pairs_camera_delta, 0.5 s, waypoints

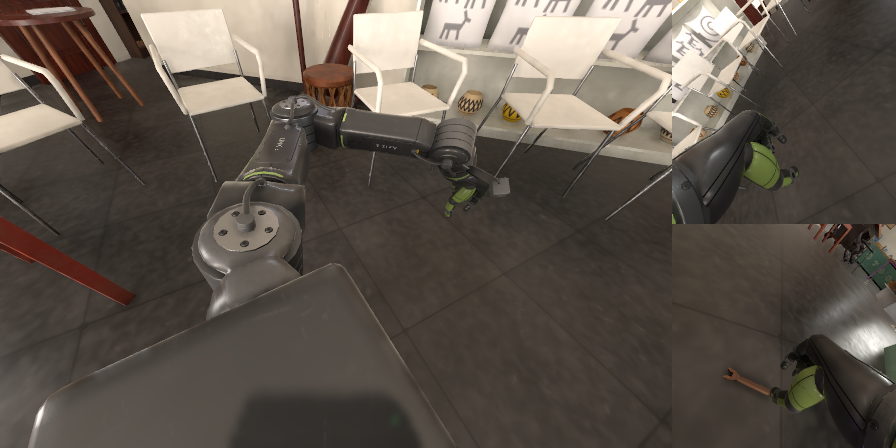R 347 761 466, -1 63 78, 100 -5 6, 18, tips 15 23 124, 15 71 126, 6 43 74, -10 40 66, -21 40 59. L 303 -35 554, 0 64 77, -92 30 -25, 25, tips 14 -19 124, 16 -74 125, 6 -44 74, -10 -40 66, -22 -39 60. Base. Head 62 50. Camera 991, 0 -64 -77

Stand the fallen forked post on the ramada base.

R: position x=+0 y=+8 z=+10 grip=-1 thumb thumb_x=+0 thumb_y=+0 thumb_z=+0 index index_x=+0 index_y=+1 index_z=-1 middle middle_x=+0 middle_y=+0 middle_z=+0 ring ring_x=+0 ring_y=+0 ring_z=+0 little little_x=+0 little_y=+0 little_z=+0 | L: position x=+0 y=+9 z=+10 rotation rx=-0.3 ry=-0.2 rz=-0.3 grip=-1 thumb thumb_x=+0 thumb_y=+0 thumb_z=+0 index index_x=+0 index_y=+0 index_z=+0 middle middle_x=+0 middle_y=+0 middle_z=+0 ring ring_x=+0 ring_y=+0 ring_z=+0 little little_x=+0 little_y=+0 little_z=+0 | base forward=+0 left=+0 turn_left=+0.0 | head pan=-0.1 tilt=+0.0
